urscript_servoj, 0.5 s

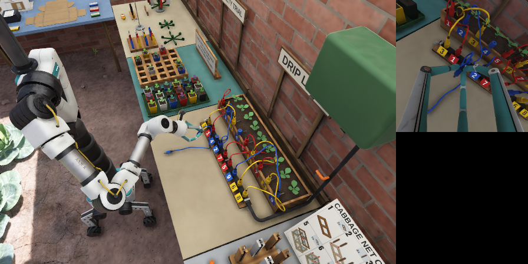R joints 34 40 -67 116 10 -59 147, 619 -56 129, 67 29 -68, 35 -94 -5, 8, tips 0 -14 199, 5 6 197, -5 7 197. Torso joints 427. Base. Camera 476 -849 1156, 10 61 -79, 98 -18 -1
servoj([0.6007, 0.7059, -1.1726, 2.0208, 0.1800, -1.0257, 2.5615])
rq_move(243)
set_thumb([0.000, -0.014, 0.199])
set_index([0.005, 0.006, 0.197])
set_middle([-0.005, 0.007, 0.197])
set_torso([0.427])
set_base([0.000, 0.000, 0.0000])

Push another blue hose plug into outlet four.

servoj([0.3812, 0.6059, -0.9492, 1.7007, -0.3316, -0.4098, 2.5731])
rq_move(255)
set_thumb([0.000, 0.003, 0.193])
set_index([-0.009, -0.005, 0.190])
set_middle([0.007, -0.004, 0.191])
